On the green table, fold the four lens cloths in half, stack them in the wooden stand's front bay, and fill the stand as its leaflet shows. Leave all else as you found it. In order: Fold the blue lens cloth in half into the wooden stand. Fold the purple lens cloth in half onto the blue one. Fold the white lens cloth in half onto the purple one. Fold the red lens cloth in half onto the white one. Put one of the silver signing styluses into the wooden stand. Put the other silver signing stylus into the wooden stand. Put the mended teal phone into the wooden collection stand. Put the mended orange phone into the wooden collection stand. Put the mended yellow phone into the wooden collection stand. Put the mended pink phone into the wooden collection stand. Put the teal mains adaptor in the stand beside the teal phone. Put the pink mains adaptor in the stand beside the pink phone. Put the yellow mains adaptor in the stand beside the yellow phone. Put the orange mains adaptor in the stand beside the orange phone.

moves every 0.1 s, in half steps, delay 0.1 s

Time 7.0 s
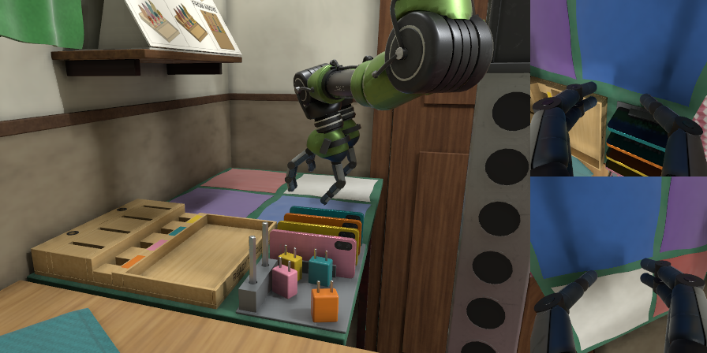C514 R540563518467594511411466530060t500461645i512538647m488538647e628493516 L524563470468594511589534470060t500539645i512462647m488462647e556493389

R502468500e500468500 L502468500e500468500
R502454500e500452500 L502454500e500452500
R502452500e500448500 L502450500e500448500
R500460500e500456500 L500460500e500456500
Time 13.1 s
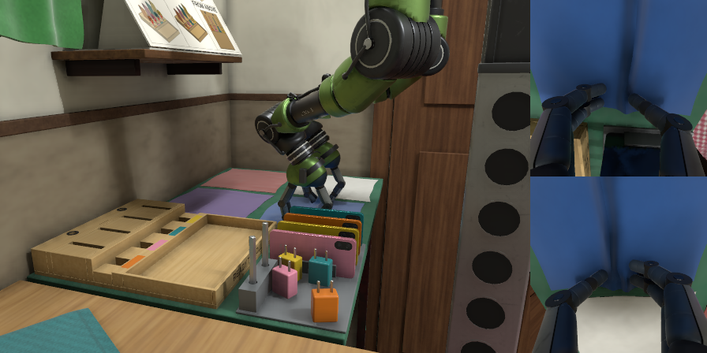C514 R538582518500600500405500532032t500475645i512524645m488524645e598489516 L522582472499600500595501468022t500517641i512479644m488478644e549489413

R502504500t500490501i500510502m500511502 L500502502t500502502i500501501m500501501
Rt500491501i500510502m500510502 Lt500503502i500499501
R500502500i500510502m500511502 Lt500503502m500499501
Ri500510501 Li500498501
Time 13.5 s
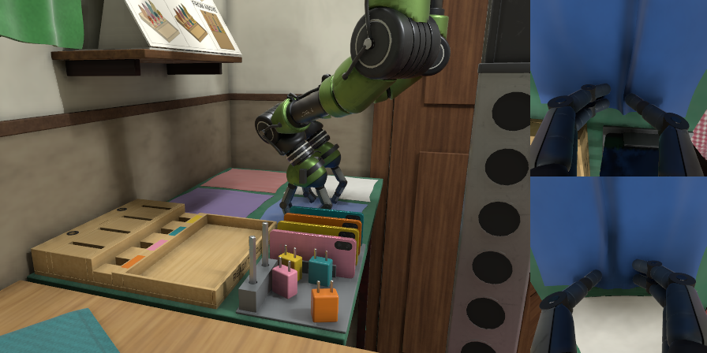C514 R538582518500600500405500532044t500466646i512528646m488528646e599489516 L522582472499600500595501468021t500518643i512481645m488481645e549489413

Rt500498500i500510501m500510501 L500504500t500503502m500498502
R498504502i500504501m500504501
Rt500506499i500496500m500497500
Rt500512497i500490498m500491498 L502504500i500498501
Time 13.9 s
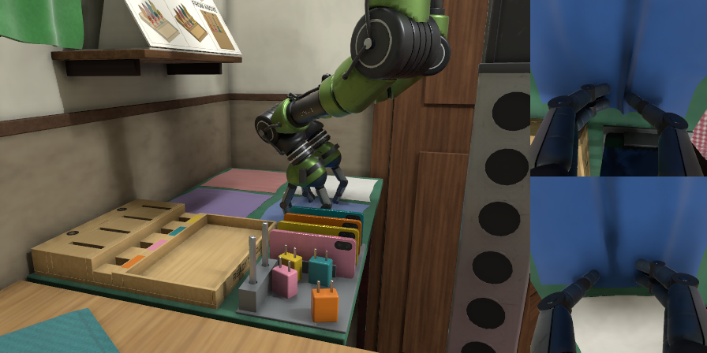C514 R538582518500600500405500532048t500465646i512530646m488530646e599489516 L522582472499600500595501468021t500519644i512480645m488481645e549489413

Rt500518495i500486497m500487497 L502502500
Rt500512497i500489498m500489498
Rt500507499i500492499 Lt500503501m500497501
R504502498t500501501m500496500 Lt500506501i500496501m500494501
